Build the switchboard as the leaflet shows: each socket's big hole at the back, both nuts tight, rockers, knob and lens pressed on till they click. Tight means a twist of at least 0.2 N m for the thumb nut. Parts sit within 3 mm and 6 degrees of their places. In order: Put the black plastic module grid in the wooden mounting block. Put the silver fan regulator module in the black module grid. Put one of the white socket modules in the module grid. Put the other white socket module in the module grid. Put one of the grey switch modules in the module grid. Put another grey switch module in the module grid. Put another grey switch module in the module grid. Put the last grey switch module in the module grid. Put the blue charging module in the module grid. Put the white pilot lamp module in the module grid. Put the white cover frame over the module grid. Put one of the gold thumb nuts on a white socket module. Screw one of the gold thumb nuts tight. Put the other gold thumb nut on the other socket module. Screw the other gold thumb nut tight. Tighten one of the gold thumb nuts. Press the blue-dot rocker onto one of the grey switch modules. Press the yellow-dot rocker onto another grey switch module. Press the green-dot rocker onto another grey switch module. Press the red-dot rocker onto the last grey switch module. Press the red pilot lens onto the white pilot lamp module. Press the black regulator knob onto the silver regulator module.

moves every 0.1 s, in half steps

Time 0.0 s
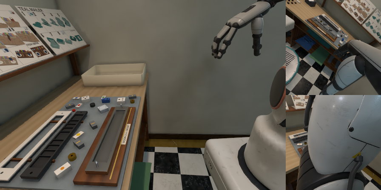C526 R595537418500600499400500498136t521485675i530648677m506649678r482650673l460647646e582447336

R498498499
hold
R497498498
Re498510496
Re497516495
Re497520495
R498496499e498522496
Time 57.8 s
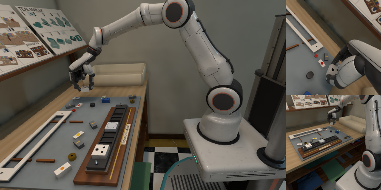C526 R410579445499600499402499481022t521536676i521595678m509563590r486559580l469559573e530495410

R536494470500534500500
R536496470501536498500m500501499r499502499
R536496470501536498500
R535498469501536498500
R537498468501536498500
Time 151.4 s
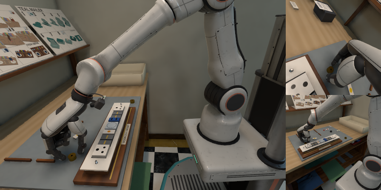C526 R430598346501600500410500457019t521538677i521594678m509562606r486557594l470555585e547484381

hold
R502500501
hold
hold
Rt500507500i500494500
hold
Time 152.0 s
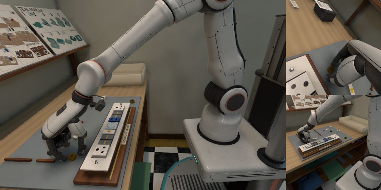C526 R430599346500600500410500457016t521540677i521593678m509562606r486557594l470555585e547484381

Rt500506500i501494500
Rt500502499i500497499
Rt500507498i501492498m500500498r500500498l500500498
Rt501514496i502486496m500499495r500500496l501500496
Rt502518494i503483494r500500496l501501496
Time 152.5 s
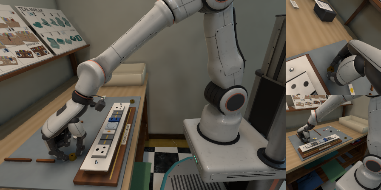C526 R430599346500600500410500457007t522546676i522587678m509561602r486557591l470555582e547484381

Rm500500495r500500496l501501496
Rt501518495i502483495m500500495r500500496l501501496
Rm500500496r500501496
Rm500500496r500501496l500501497
Ri503482494m500500496r500501496l500501497
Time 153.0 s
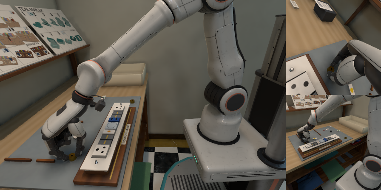C526 R430599346500600500410500457006t522547676i522587678m509562596r486558585l470557577e547484381

Rt501516495i503483494m500500496r500501496l500501497
R502496501t500514496i502485495m500500496l500501497
R502492501m500501497r499502498l500501498
R502488501t500515495m500502498r499502498l500501499
R502484501m500502498
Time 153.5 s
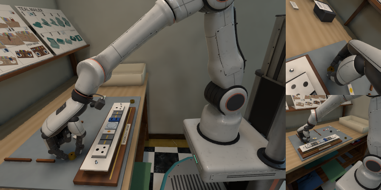C526 R430597346500600500410500457007t522547676i522587678m510563590r486560580l469559573e547484381

R502478501
R502472501t501517495i503483495r500501499
R502466501
R502458501i503482494
R506446499500498500500
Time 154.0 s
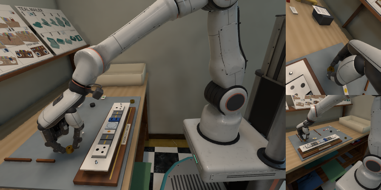C526 R430588346500600500410500457007t522547676i522587678m510564589r486561580l469559572e551483381

R512436494500494500500i503483494
R527442485500486500500
R545466475501474498500
R559486467501466498500
R561494464498464499500
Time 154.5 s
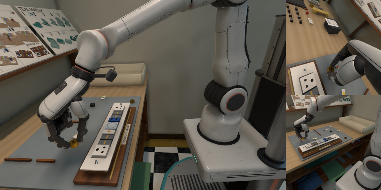C526 R440578340499600501421500439007t522547676i523587678m510564589r486561580l469559572e559481383

R563498465498464499500
R562500467500464497500
R559502467498466496500
R553502471497470498500
R540510478497478498500
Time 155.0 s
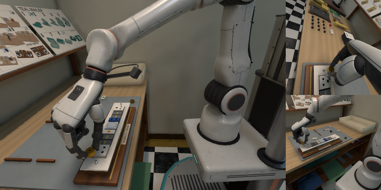C526 R455578331499600501441500419007t522547676i523587678m510564589r486561580l469559572e566481383

R523522487500488497500
R511524496500494497500
R504512501
hold
hold
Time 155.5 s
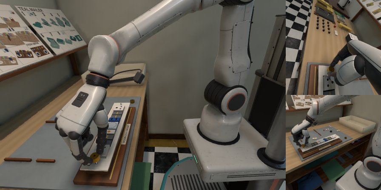C526 R458582330500600500446500416007t522547676i523587678m510564589r486561580l469559572e565481383

R502502501495500503500
R503506502492500507500
R502508504
R500506503499502502500
R502504501500516500500
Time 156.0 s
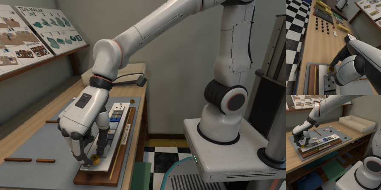C526 R457584330497600497444496417007t522547676i523587678m510564589r486561580l469559572e566481383

R502506501500530500500
R503506502500536500500
R504506501500536500500
R504508501500536500500t503517495i502482494
R503508500502536501500
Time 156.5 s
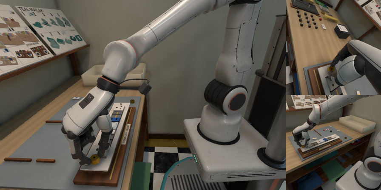C526 R457584330497600498420496440006t521548676i522587678m510564589r486561580l469559572e572480385

R503508500502536501500
R503510500500532500500
R503510500500530500500
R501502498500530503500
R503502500502530501500
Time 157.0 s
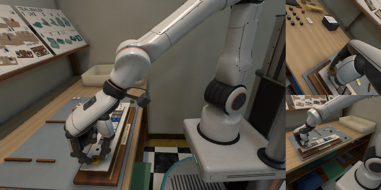C526 R458585330496600499407496464007t522548676i522587678m510564589r486561580l469559572e575481386

R503502500502530501500
R502502501502534501500
R502502501500536500500
R502502501501536498500
R502502501503536500500
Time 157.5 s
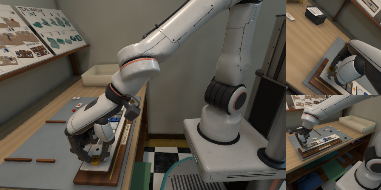C526 R458585330496600500400496499007t522548676i522587678m510564589r486561580l469559572e574481386

R502502501503538500500
R502502501503538500500
R502502501503536500500
R502502501502536501500
R502502501500538500500
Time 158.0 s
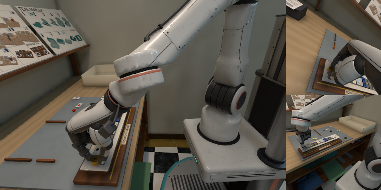C526 R458585330496600502406495533007t522548676i522587678m510564589r486561580l469559572e568481382

R502502501501538498500
R502502501501534498500
R502502501501522498500
hold
hold
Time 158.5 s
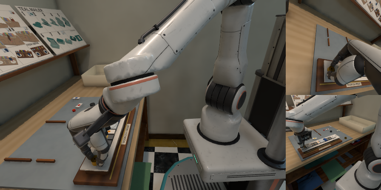C526 R458585330497600502414496551007t522548676i522587678m510564589r486561580l469559572e563481377

Rt501512497i502486496
Rt500504499i500495499
Rt500499500i500501500
Rt500499500i500501500
Rt500498500i500501500
Rt500498500i500502500
Rt500498500
hold
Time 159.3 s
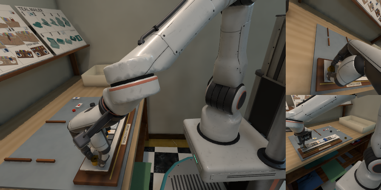C526 R458586330497600503414496551012t522544676i522591678m510564589r486561580l469559572e563481377

R502500501500494500500t500498500m500500503r500498503l500499502
R500500503500462500500t500498500m499498510r500495505l500499505
R502498501500430500500m499499507r500498508l500498504
R504496485497436498500t499498501r500500506
R503494467495462493500t499497501m500500503r500501505l501500502
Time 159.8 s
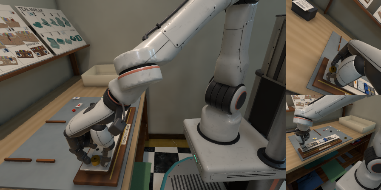C526 R458586327499600501401498513015t522541677i522592678m509563596r486558588l468557577e569481383

R501496470497484495500t499499500m500500503l501500502
Rm500500503r500500503l500500504
R500496500497498500500m500500503r500500503l500500502
R500496503i499500500m500500503l501500502
Rm500500503r500500502l501500502
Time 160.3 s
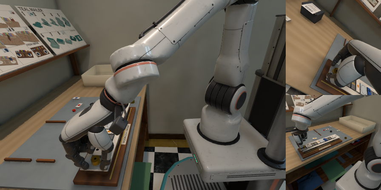C526 R458585324500600500400500508015t521541676i522592678m509562602r486558593l469557581e569481382

Rm500500503
Rm500500503l500499502
R505500517
R513502545
R505502555l501499501
R479500537
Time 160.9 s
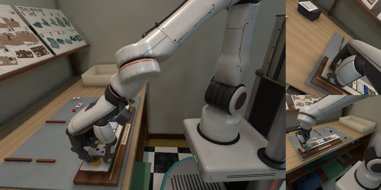C526 R459586331500600500400500508016t521541676i521595679m509562605r486558594l469556584e572481385

R463500502i500496499
R472500465i500499499
R499500453i500499500
R532498469t504507499
R546498503t503506499
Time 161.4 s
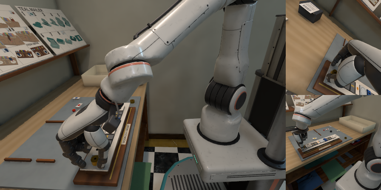C526 R457586325501600500400501508016t521540676i521592678m509562605r486558594l470555584e568481382

R534500537t501501500
R501500547
R470502535
R458500502t499499500i500494498
R469500465i500498499
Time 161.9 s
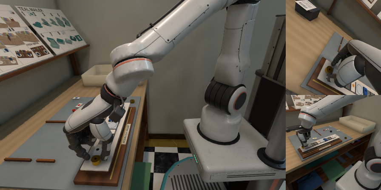C526 R455586332501600500400501508018t520537677i521592678m509562605r486558594l470555584e570481383

R497498455i500501500
R531498471t504506499i500501500
R546498503t502508498i500496499m500500499r500500499l500500499
R533498536t501509498i501492498m500500495r500500496l501500496
R503500545t501512497i502488497r500500496l501501496
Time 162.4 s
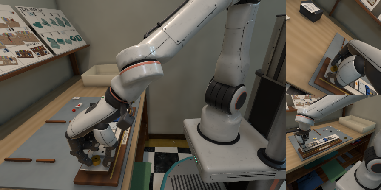C526 R460586328499600500400499508011t522544675i522592678m509562603r486557592l470555583e572481385

R472502536t501509498i502486497m500500495r500500496l501501496
R459500504t500504499i500492498m500500496r500500496l501501496
R465498470t499504500i499503501m500500496r500500496
R492500455t502503500m500500496r500501496l500501497
R528498468t504503500i499506502m500500496r500501497
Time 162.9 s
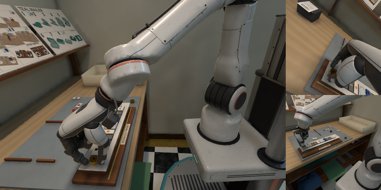C526 R455586327501600500400501508011t520542676i523585677m510562595r486557586l470557577e567481382

R544498502t502499500i499507501m499500506r500499505l500499505
R533498536t500497501
R505500549l500499504
R472502539i499495499m500500503r500500503l500500503
R456500504i499494499m500500503
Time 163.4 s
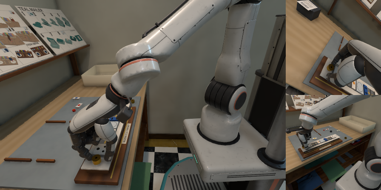C526 R458586332500600500400500508016t522540677i522594678m509562601r486556591l470556582e572481385

R468500467m500500503r499500502l500500502
R497498455i500499500m500500503r499501502l500500502
R531498471t504509498
R545500505
R532498537t500501500
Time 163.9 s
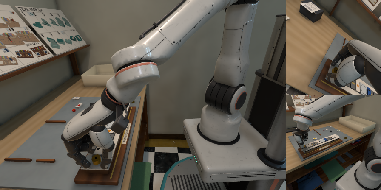C526 R460586326500600501400500508013t522542676i522592678m509561605r486557594l469556585e570481384

R503498545
R470502535t500499500
R456500504i500494499
R468498467
R497498455
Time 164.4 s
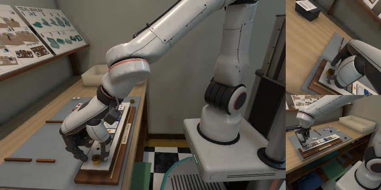C526 R455586329501600500400501508022t518533677i522591678m509562605r486557594l469556585e568481382

R532498469t503509499
R546500503t501505500i499500500
R532498537t500501500i499501500
R501498547t500499500i500501500
R470502535i500496499
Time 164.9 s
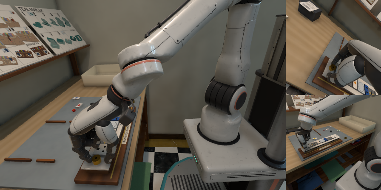C526 R460586331500600500400500508016t521542676i521596679m509562606r486557594l469556585e573481385

R458500502i500494499
R468498467i500498500
R493498454
R518498464t504509499
R531500483
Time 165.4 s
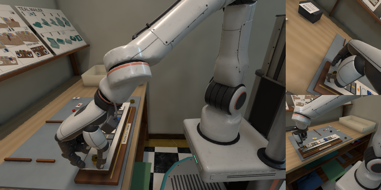C526 R456586325501600500400501508015t521540677i522592678m509562605r486557594l469556585e567481381

R520498498t500501500
Ri499500500
Rt499499500
hold
R505498517
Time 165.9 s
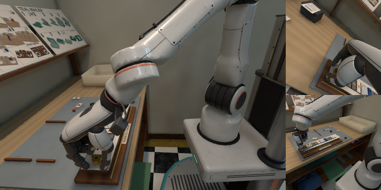C526 R458586324500600500400500508014t521541676i521592678m509562605r486557594l469556585e569481382

R514498547
R508498557
R480500538
R466500501i500497499
R472500465
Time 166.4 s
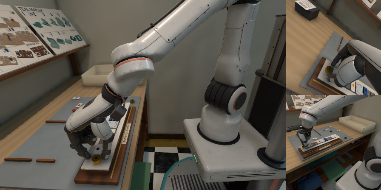C526 R456586332501600500400501508017t520539677i521592678m509562605r486557594l469556585e570481384

R497500455
R529498469t504507499i500501500
R544498502t503506499
R532498537t501501500
R501500547
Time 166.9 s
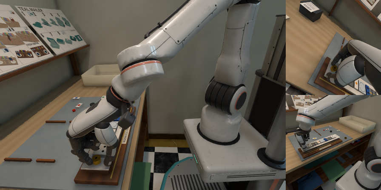C526 R461586328500600500400500508015t522542676i522595678m509562606r486557594l469556585e573481385

R473502535t499499500
R462500500i500494499
R469500465i500498500
R497498455t501502500
R529498472t503507499
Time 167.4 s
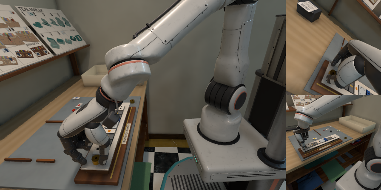C526 R455586327501600500400501508018t520538677i522592678m509562605r486557594l469556585e568481382

R542500505
R530498536t500501500
R503498545
R473502535t500499500
R460500502i500494499
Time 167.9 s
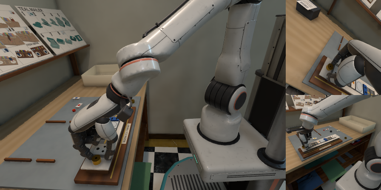C526 R460586332500600500400500508016t521541677i522595679m509562605r486557594l469556585e572481385

R470500467
R499498456i499500500
R529498472t503507500
R542500502
R530500536t500501500
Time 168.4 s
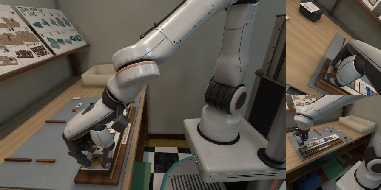C526 R460586327500600500400500508014t522541677i521592678m509562605r486557594l469556585e571481384

R503500545
R474502536
R462500503t500499500i501494499
R470500467i500497499
R497498455
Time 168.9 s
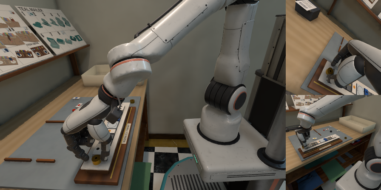C526 R455586330501600500400501508019t519535677i522591678m509562605r486557594l469556585e568481383

R528498471t503506499
R542498505i500501500
R530498536t500501500
R503500545i500501500
R473502535
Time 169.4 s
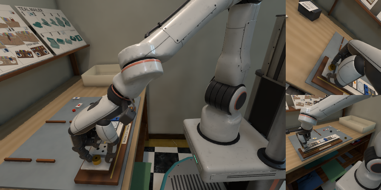C526 R460586331500600500400500508017t522541677i522597679m509562606r486557594l469556585e573481386

R459500504i500494499
R470500467i500498500
R499498456
R531498471t503507499i499500500
R543500503t502505499i499500500
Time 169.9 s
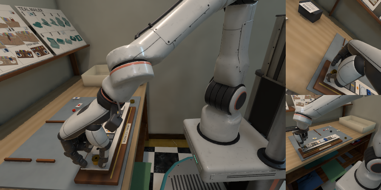C526 R458586326501600500400501508015t521540677i522592678m509562605r486557594l469556585e569481383

R530498536t501501500
R501498547t500499500
R472502536
R460500502i501494499
R470500467i500498500
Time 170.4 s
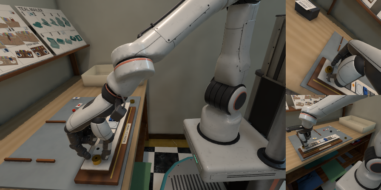C526 R457586333500600500400500508015t521540677i521593678m509562605r486557594l469556585e570481384

R496498453
R518498464t503507499i500501500
R528500484t502505499
Rt501501500
R506498502t500499500
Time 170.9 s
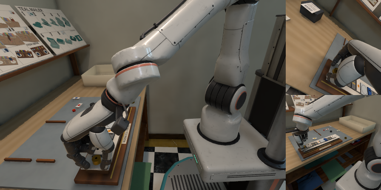C526 R459586325500600500400500508014t522541676i522592678m509562606r486557594l469556585e569481383

hold
hold
R509500530
R514500557
R490498548
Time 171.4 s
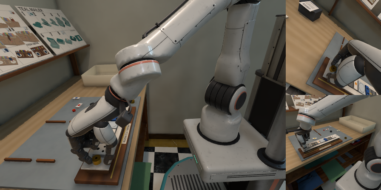C526 R460586329500600500400500508016t522540676i522593678m509562606r486557594l469556585e573481385

R465500518i499497499
R466500478i499498500
R487500455
R520500462t502507499
R544500489t502508499
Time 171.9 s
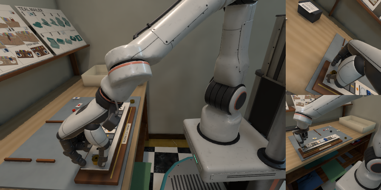C526 R456586326501600500400500508016t521539677i521592678m509562605r486557594l469556585e568481382

R541500525t500502500
R517500546
R484502540i500496499
R459500516t500499500i500493498
R462500480i500496499
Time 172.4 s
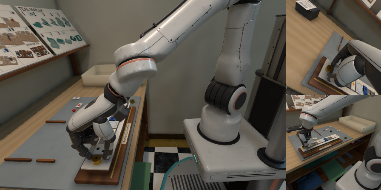C526 R457586333500600500400500508015t521540677i522592678m509562605r486557594l469556585e571481384

R483500456i500499500
R520498462
R545498487t503507499i500501500
R540498524i500501500
R517500546t500501500
